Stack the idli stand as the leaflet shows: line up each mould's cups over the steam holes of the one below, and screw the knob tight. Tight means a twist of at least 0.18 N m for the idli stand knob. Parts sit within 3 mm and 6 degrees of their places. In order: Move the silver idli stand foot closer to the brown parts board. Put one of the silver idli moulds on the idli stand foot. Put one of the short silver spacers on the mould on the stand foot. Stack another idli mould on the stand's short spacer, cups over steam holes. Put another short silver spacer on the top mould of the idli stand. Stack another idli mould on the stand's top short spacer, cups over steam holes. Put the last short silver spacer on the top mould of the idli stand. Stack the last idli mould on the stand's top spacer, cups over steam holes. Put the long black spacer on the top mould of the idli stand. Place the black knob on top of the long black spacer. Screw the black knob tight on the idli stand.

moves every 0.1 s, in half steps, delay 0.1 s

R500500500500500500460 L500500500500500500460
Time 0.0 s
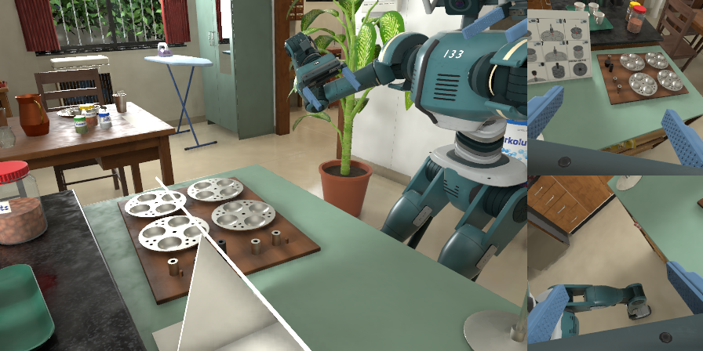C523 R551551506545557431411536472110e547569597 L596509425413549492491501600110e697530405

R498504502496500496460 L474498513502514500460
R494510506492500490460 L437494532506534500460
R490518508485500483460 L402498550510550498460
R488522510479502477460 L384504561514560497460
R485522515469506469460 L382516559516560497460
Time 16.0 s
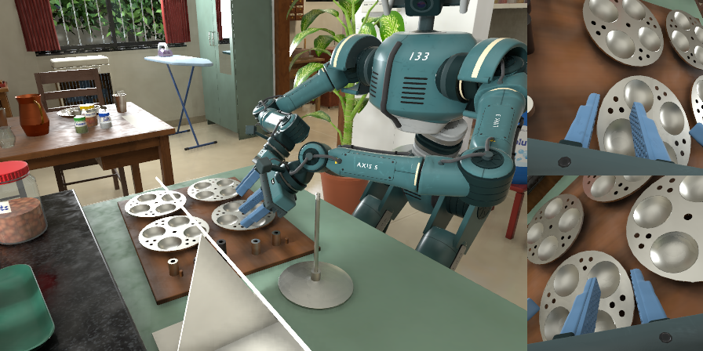C523 R483605477432568473488527596036e505575565 L487604444426567511488471595035e596566405

R500524498 L500526502
R502514496 L500514504
R502506494 L500506506
R502500492 L500502510
R500500488 L498500512
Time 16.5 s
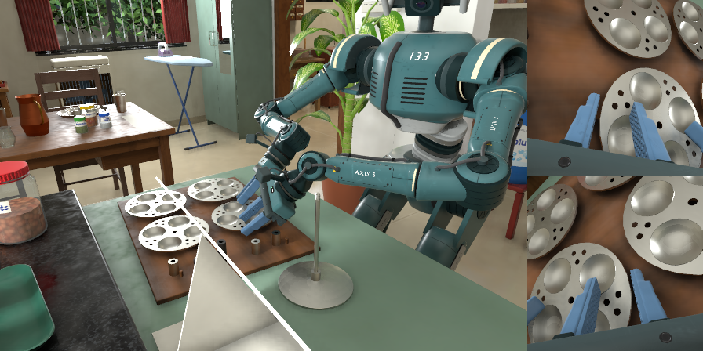C523 R483610476432568472488527596036e506577565 L487609445427567511488471595035e596569406

R502500488 L498500512
R503500486 L499500514
R502498488498500500500
L499498516
hold
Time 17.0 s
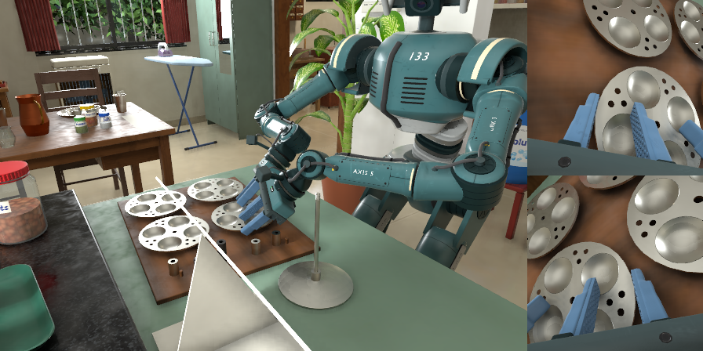C523 R483610474431568474489526596037e506577562 L486609446427568509486472595037e595569407

hold
R504494490 L501496516504504502500
R504492490 L501492516
R504484490 L499486516
R504476490 L499476516
R502466490 L499466516
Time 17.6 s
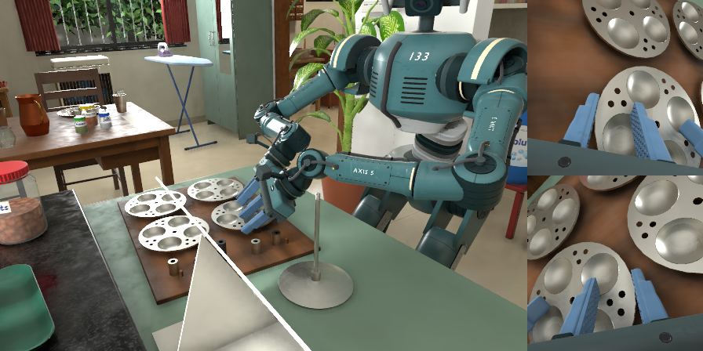C523 R483609474431568474489525596037e506577562 L486608446427567509486472595037e595569407

R504456488 L500456512
R507444478496492500500 L508444504504498500500
R511432464496486500500 L518434491504494500500
R516422449496484500500 L527424477504490502500
R524418437496482498500 L533420465504486502500
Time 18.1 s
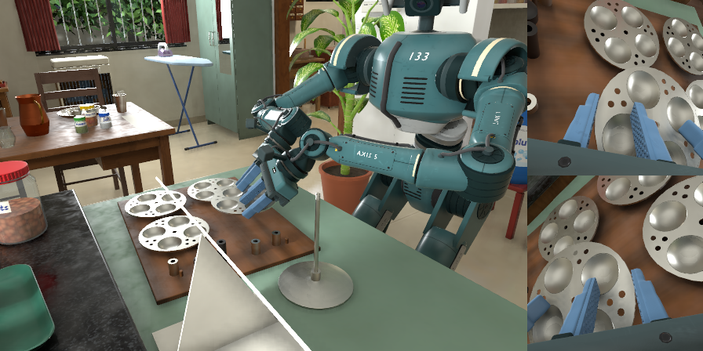C523 R484597472432568472486526596037e503572559 L488596443427568507483472595037e596563404

R527420429498480498500 L538420458504486500500
R529422425496478500500 L540424454504486500500
R531426421496478500500 L542428450504484502500
R535430419496478500500 L544432448502484502500
R537434415496478500500 L546434444502484502500
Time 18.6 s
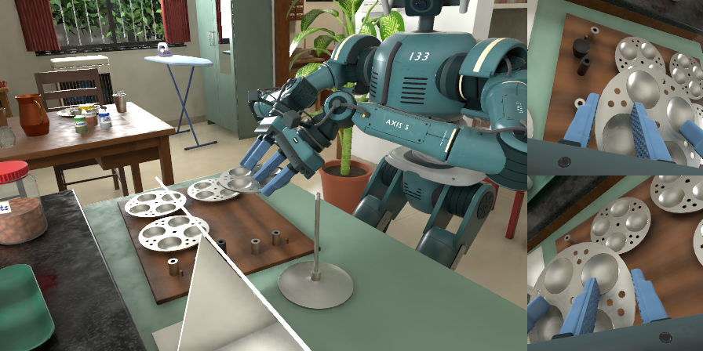C523 R490577456438568462471525592037e501563545 L499576428426567495468472590037e605554396

R539440410496476498500 L548438442504484500500
R542444406496476498500 L550444440504482500500
R546450404496474498500 L552450438502482502500
R550458402496474500500 L555460434502482502500
R552466400496474500500 L555468432504482502500
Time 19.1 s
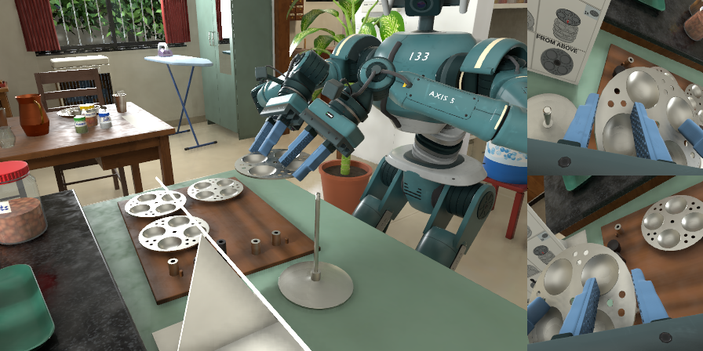C523 R498563434446569451454526585037e505553527 L513561409429567481451472583037e618546391

R554484398496472498500 L557484432504480502500
R554500402496472498500 L558500436502480502500
R549514420496476498500 L548514452502482502500
R540522442496482498500 L535522471502488502500
R527524467496488498500 L516524489502494502500
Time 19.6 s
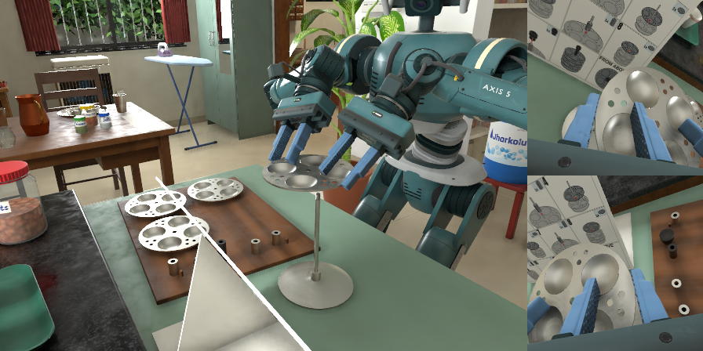C523 R509560411458569441438525574037e514548512 L528559389434567467436471571037e635544389

R517520483 L500520504
L494510510
hold
R512498494 L494500510
L492500510502504502500
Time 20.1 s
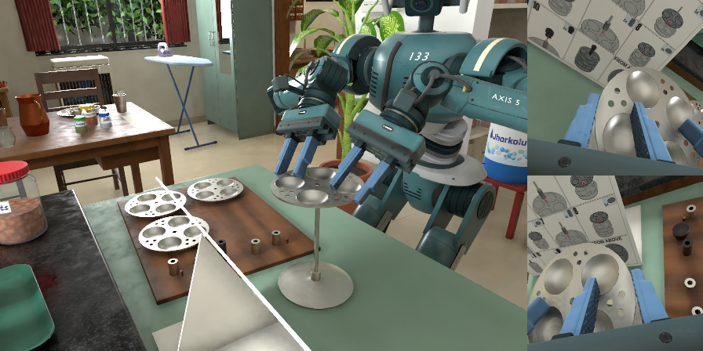C523 R511565408460568439435526571037e516550511 L531563387435567464433472568037e638545389

L492500510
R514504495 L494506512
R516512495 L499512514
R514512495 L497512514
R512510494 L494510512
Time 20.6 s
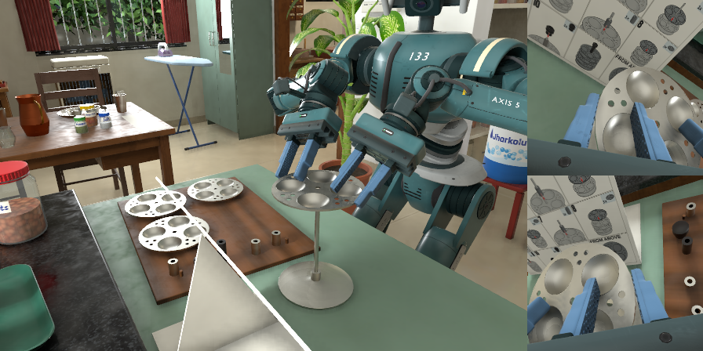C523 R511566408460568439435526571037e516551511 L532565387435568464433472568037e639545389

R512508494 L492508510
R512508494 L492510510
R512512494 L494512510
R512514494 L494516510
R512514494 L492514510
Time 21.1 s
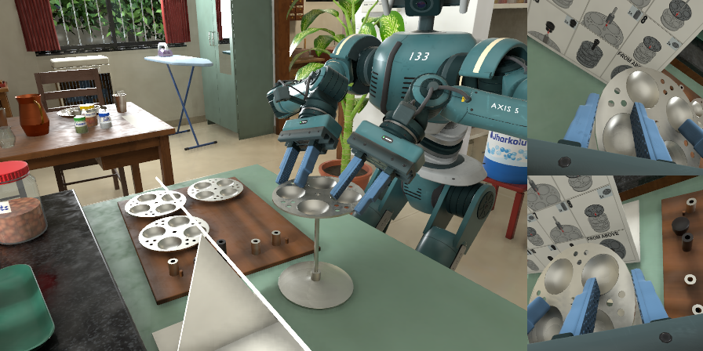C523 R512570408460568439435526571037e516552512 L532568387435568464433472568037e639546390

R512512494 L492512510
hold
L494502512
hold
hold
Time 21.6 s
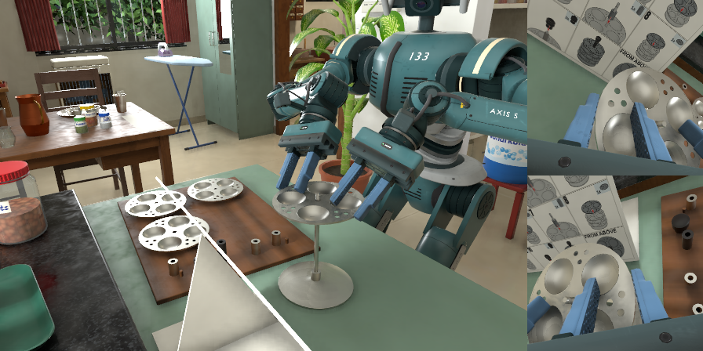C523 R512572408460568439435526571037e516554512 L532570387436568464433472568037e640547390

R510514492 L492514510
R510530492 L492532510
R510548494 L492548510
R512556494 L494556510
R512562494 L494562510
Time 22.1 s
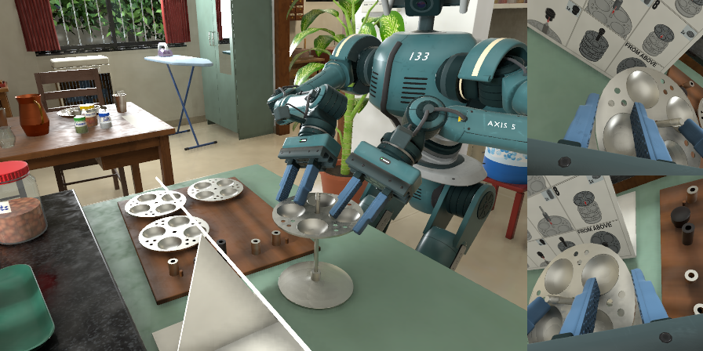C523 R512580408460568439435526571037e516557513 L532578387436568464433472568037e640549390

R512562494 L494564510
R512562494 L492564512
R512562494 L492562512
R512562494 L494562512
R512560494 L494560510
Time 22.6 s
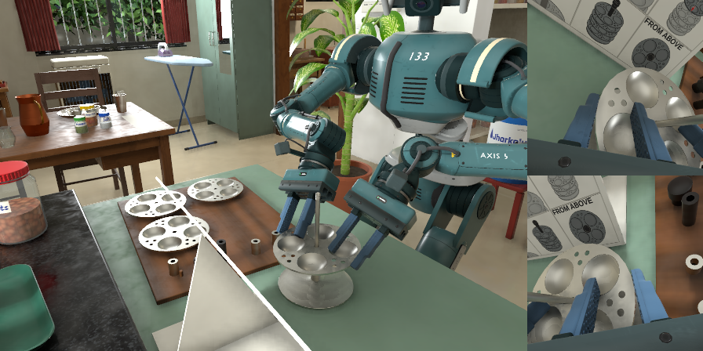C523 R512597408460568439435526571037e518565515 L532595387436568464433472568037e641554391

R512548494 L492550510
R512534494 L492536510
R512520494 L494522512
R510512494498498498508 L494512510502504502508
R508504496 L496506506
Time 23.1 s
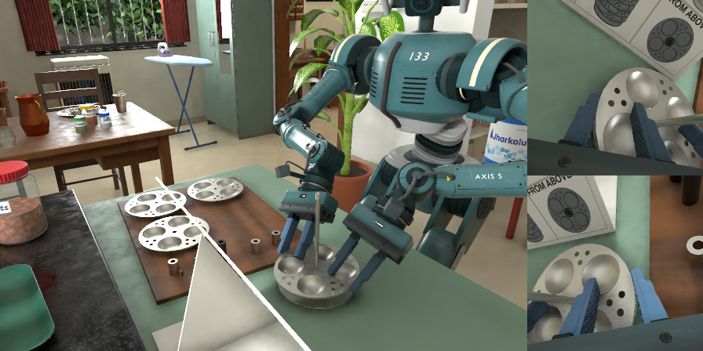C523 R512607408460568439434526571037e520570516 L532606387435568464433472568036e641558392

R502500502 L502502502
R492500508 L510500494
R490500510 L510500490
R494500506 L506500492
hold
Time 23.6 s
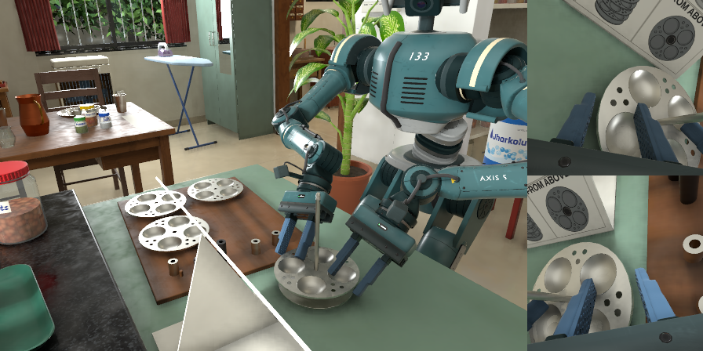C523 R511607409461568438434527570045e520571517 L533606387434567466434471569045e642558392

hold
hold
R496474504 L504474496
R492450508 L508450498500500500488
R488442512 L515444521496502498500
R485448519 L520452547494506496500
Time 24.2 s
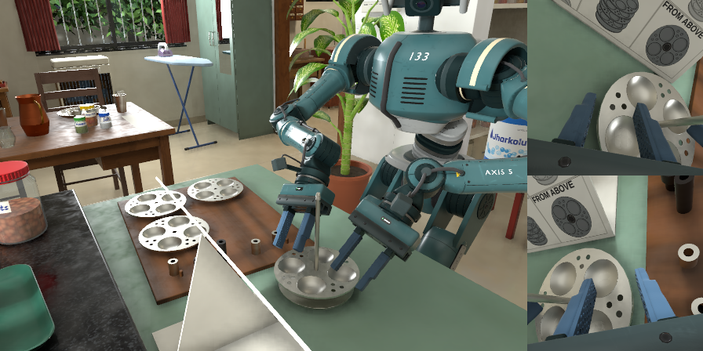C523 R510602410461568438434527570045e518569518 L534601386434567466434471569038e644555392

R471438531 L509454572494508494500
R462430544 L491454584492508494500
R450430552 L465464587492510492500
R444436556 L445478580492510492500e404518500
R436446557 L427496569492510492500e390516506
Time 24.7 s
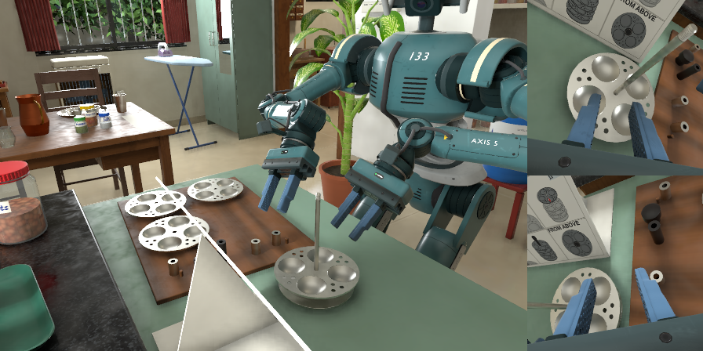C523 R502585420461568438434527570045e509562526 L533589405435568466438479576033e637555391

R430456555 L414506557490510494500e387522518
R428468551 L408516546490512494500
R428476547 L405526536490512494500
R428486543 L403534524490512494500
R429494539 L405536518490512494500
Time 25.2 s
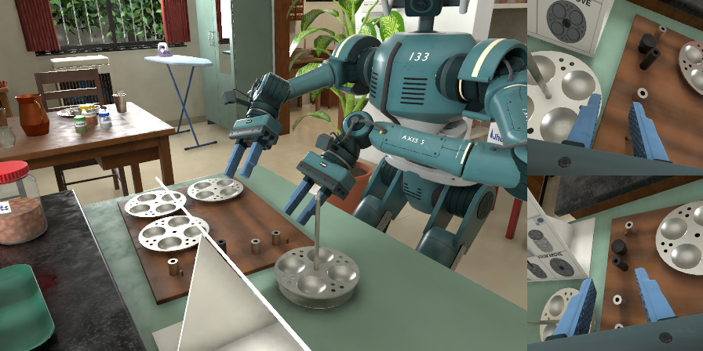C523 R484574434461568438434527570045e500557541 L511591419436569466445490583033e609560396

R441498530 L420532509490510496500
R455500522500500502500 L442526502492508498500
R476500509 L470516499
hold
hold
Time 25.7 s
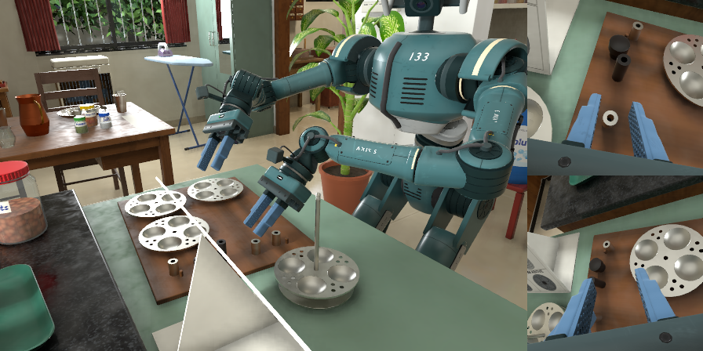C523 R470573441461568438434526570045e498556548 L492599422436569466451498587033e594562404

R502500500 L502500498500500500500
L500504498
L500522500
L500540500
L500546500
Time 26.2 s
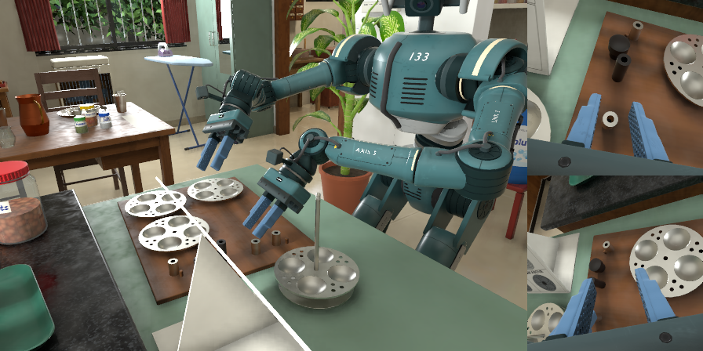C523 R470573441461568438434526570045e498556548 L492600422436569466451498587033e594563405

L500540500
L500530500
L500520502
L500510500
hold
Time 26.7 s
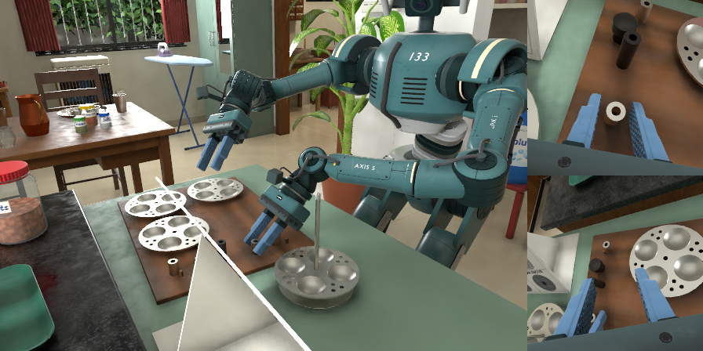C523 R470573441461568438434526570045e498556548 L492610422436569466451498587033e595567406

hold
L500500500500500500467
hold
hold
hold
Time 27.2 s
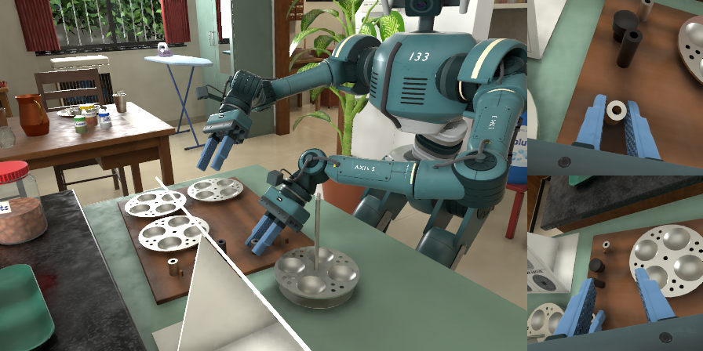C523 R470573441461568438434526570045e498556548 L492610422436569466451498587019e595567406

hold
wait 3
L500492500
L500480500
L500466500
L504454500
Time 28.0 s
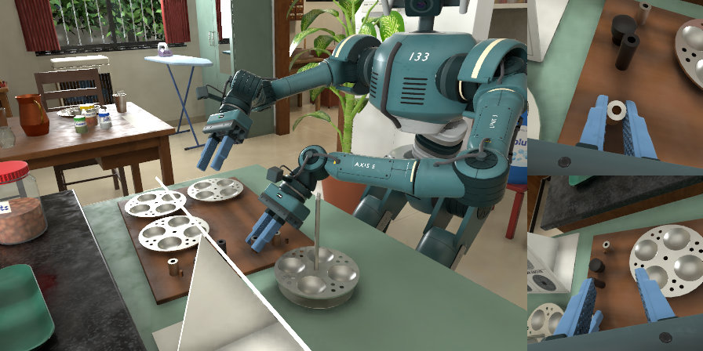C523 R470573441461568438434526570045e498556548 L492608422436569466451498587018e595567406

L516442495
L530432491
L544420488
L554414490
L562414488
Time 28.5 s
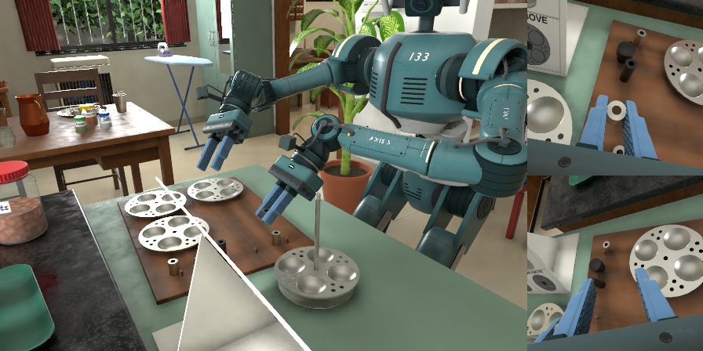C523 R470573441461568438434526570045e498556548 L500589420436569466451498587018e599560401

L567418485
L571422479
L575428471
L572438455
L566450441
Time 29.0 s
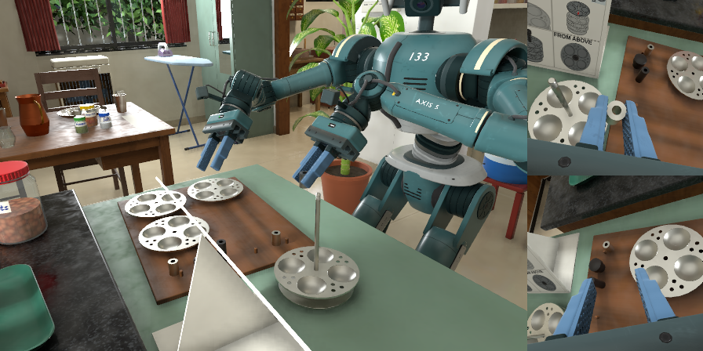C523 R470573441461568438434527570045e498556548 L519569415436569466452498588018e613550392

L546470436
L526486443
L511496466
hold
hold
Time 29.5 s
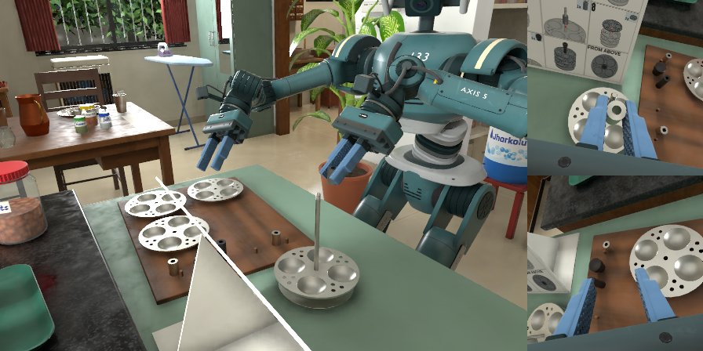C523 R470573441461568438434526570045e498556548 L527563402436569466452498587018e629545389

hold
hold
hold
L498502500
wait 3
L486502493
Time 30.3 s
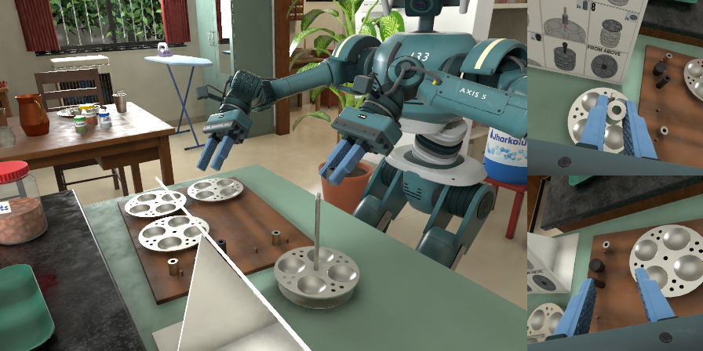C523 R470573441461568438434526570045e498556548 L527563402436569466452498587018e628545389

L471506483
L469506481
L477504487
L488502492
L494502496
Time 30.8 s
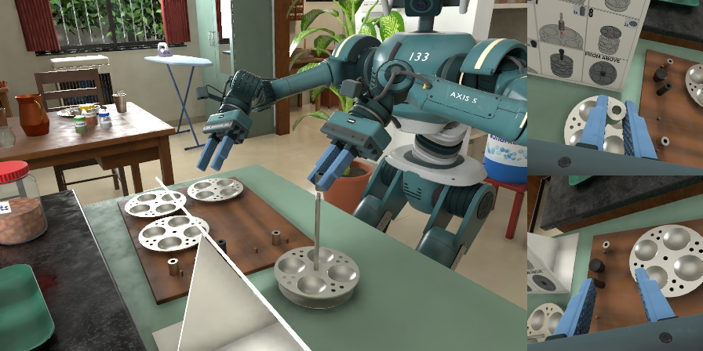C523 R470573441461568438434526570045e498556548 L521564399436569466451498587018e624546390

L498504500
L500508500
L500510500
L500510500
L500512500
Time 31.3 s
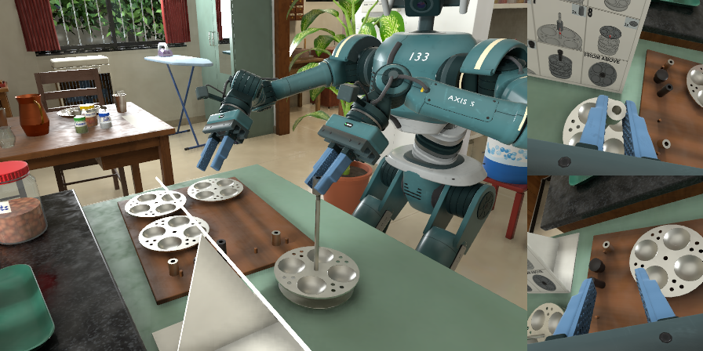C523 R470573441461568438434526570045e498556548 L520566398436569466451498587018e624547390

L500516500
L500516500
L500514500
hold
L500510500
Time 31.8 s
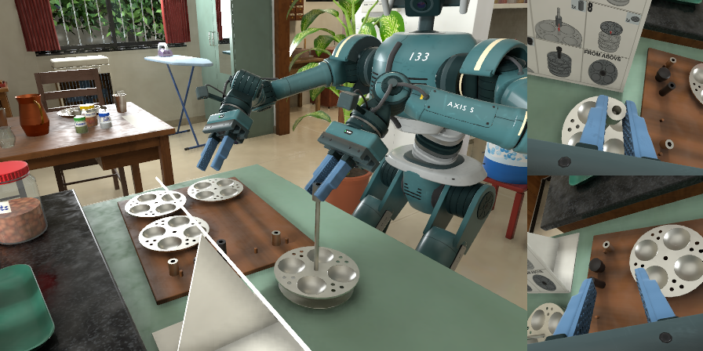C523 R470573441461568438434526570045e498556548 L520568398435568466451498587018e625548390

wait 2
L498506498
L496504498
L500504498
L504506498
L504506502
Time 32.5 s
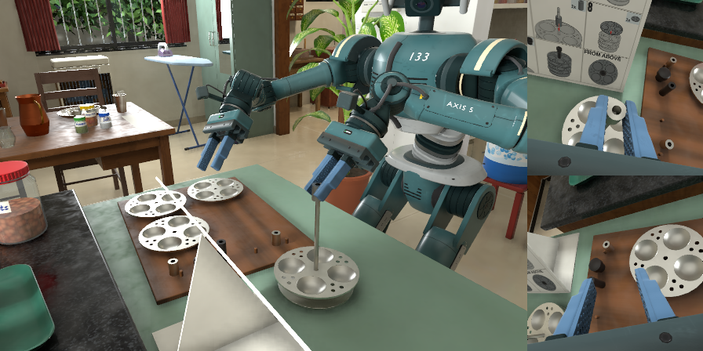C523 R470574441461568438434526570045e498556548 L520568398436568466451498587018e625548390

L500508506
L496502502
L498502498
hold
hold
